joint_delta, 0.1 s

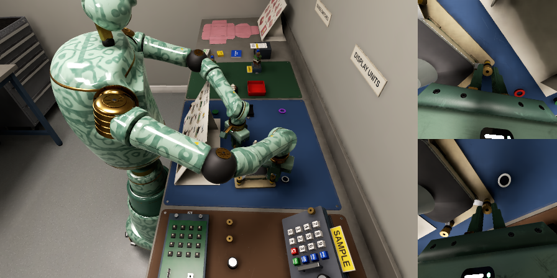R joints 78 40 -95 72 -122 85 131, 533 -296 59, 0 0 -100, 85 -53 0, 20. L joints 80 -12 -105 59 109 -87 -59, 439 -103 59, 0 0 -100, -37 93 0, 20. Torso joints 417. Base. Camera 215 -793 848, 11 69 -71, 98 -20 -5

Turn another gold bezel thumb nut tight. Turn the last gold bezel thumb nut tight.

R500499500499500501500510 L500499500500501499500515 B500500500
